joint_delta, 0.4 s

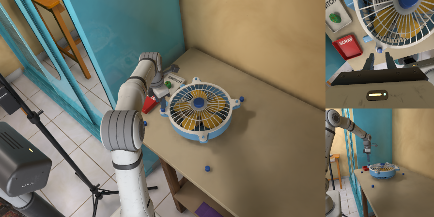R joints -37 19 95 0 66 52, 474 315 151, 0 1 -100, -26 -97 -1, 33. Torso joints 371. Camera 20 -334 1095, 36 51 -78, 68 -72 -16

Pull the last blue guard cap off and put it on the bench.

R501514526500460499498
